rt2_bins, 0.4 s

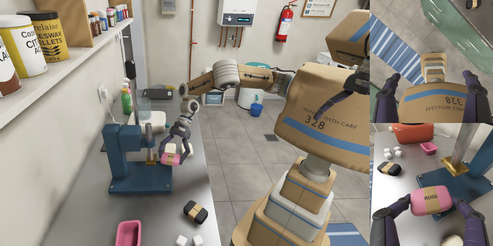R 526 -472 73, 73 24 -64, 31 -95 0, 71, tips 0 -45 146, 0 43 146. L 299 3 356, 6 2 -100, -1 -100 -2, 126, tips 0 75 146, 0 -74 147. Camera 962 -16 663, -63 -55 -55, -67 74 3

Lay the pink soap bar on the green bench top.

0 127 137 128 127 128 129 141 128 128 128 128 128 128 128 128 128 128 128 128 0 128 128 128 128 128 128
